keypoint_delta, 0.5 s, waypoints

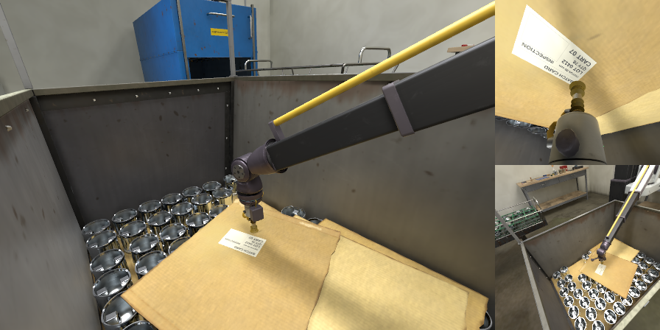R 1 424 530, 6 100 -8, 91 -2 42, 40. Camera 783, -2 38 92, 100 4 0

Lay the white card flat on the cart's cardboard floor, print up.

R492551500503499494496501507
